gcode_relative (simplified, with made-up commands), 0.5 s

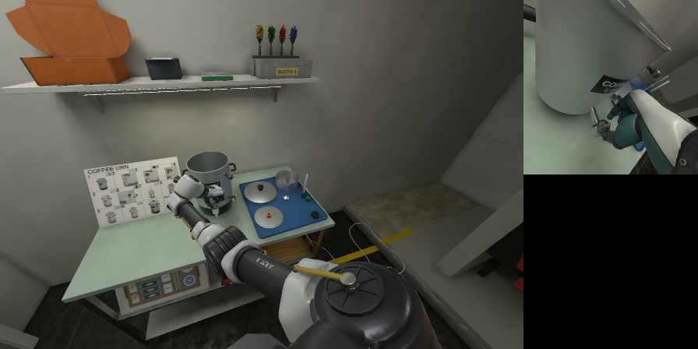R 634 -346 150, 2 -4 -100, 20 -98 4, 10, tips 15 29 125, 15 65 126, 6 44 71, -10 41 63, -22 40 58. Base. Head -46 35. Camera 62 -67 747, 56 -59 -58, -72 -69 1

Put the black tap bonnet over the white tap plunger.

G91 G1 X-0.9 Y-1.6 Z19.0 A0.0 B0.0 C0.0 S14.1
M100 (thumb) 0.0 -5.2 0.0
M100 (index) 0.8 3.4 0.8
M100 (middle) 0.1 -0.1 1.4
M100 (ring) 0.0 -1.0 1.6
M100 (little) 0.4 -1.1 1.5
